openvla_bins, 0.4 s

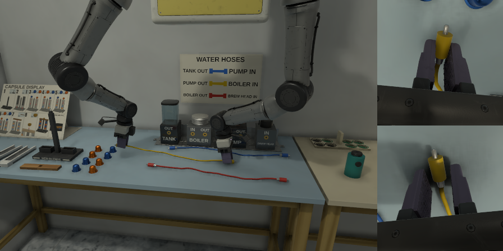R 169 143 1166, 19 94 28, -26 32 -91, 26. L -302 85 1230, -18 92 36, 14 -34 93, 15. Base. Camera 549, -1 -94 -34

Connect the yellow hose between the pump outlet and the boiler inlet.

128 132 130 128 128 128 0 128 128 128 128 128 128 0 128 128 128
